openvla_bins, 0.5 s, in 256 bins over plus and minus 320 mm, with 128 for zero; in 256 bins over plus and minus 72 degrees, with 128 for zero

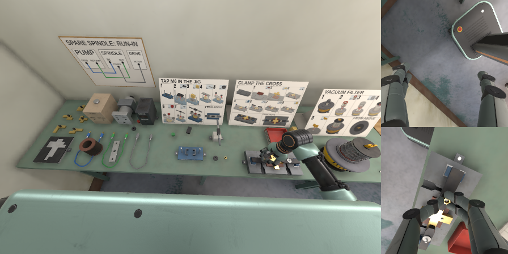R 405 173 684, -1 54 84, -39 -77 49, 0, tips 0 -9 145, 12 7 146, -12 10 147. L -328 420 654, 0 54 84, 75 56 -36, 126, tips 0 75 145, 12 -74 147, -12 -74 147. Base. Camera 1609, 0 -54 -84

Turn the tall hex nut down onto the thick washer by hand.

127 128 128 128 184 215 0 128 128 128 128 128 128 128 128 128 128 128 128 128 128 128 255 128 128 128 128 128 128 128 128 128 128 128 128
